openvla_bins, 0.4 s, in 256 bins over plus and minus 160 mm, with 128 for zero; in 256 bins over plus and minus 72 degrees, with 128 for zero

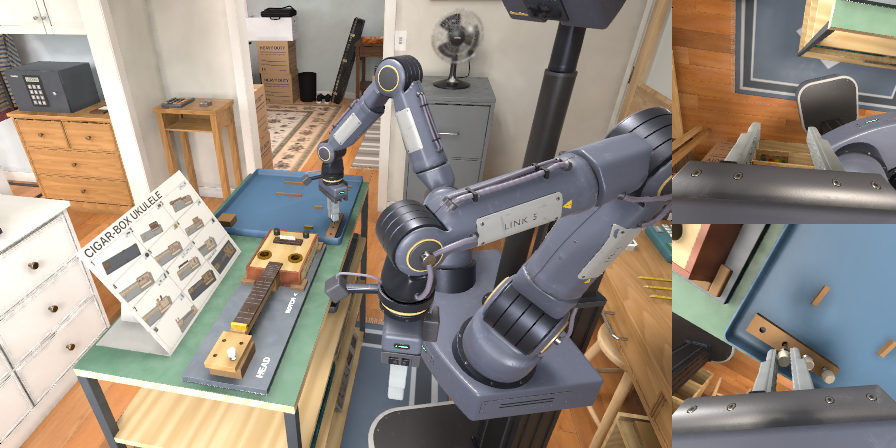R -8 -27 1403, 2 86 51, -47 -44 76, 16. L 86 206 614, 0 86 52, 16 -51 84, 58. Base. Camera 1606, -2 -86 -51

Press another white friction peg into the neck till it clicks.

104 120 60 128 128 128 0 128 128 128 128 128 128 135 128 128 128
